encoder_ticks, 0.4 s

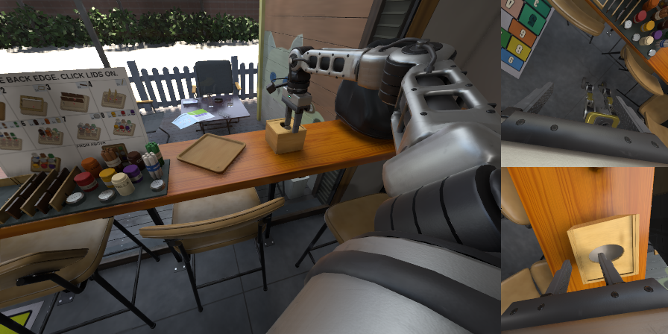R joints 115 66 -125 59 -76 85 -77, 460 -557 105, 0 -1 -100, 92 -40 0, 50. L joints -31 147 55 67 132 -112 26, 434 271 410, 0 0 -100, 0 -100 0, 110. Torso joints 480. Base. Head -41 40. Camera 104 -56 413, 58 -50 -64, -65 -76 0
3358,2794,627,2721,1188,3017,1175,50,1698,3716,2674,2805,3549,775,2345,110,480,0,0,2048,1584,2504

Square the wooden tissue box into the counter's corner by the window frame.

3321,2796,628,2722,1193,2981,1173,50,1698,3716,2674,2805,3549,775,2344,110,480,0,0,2048,1584,2504
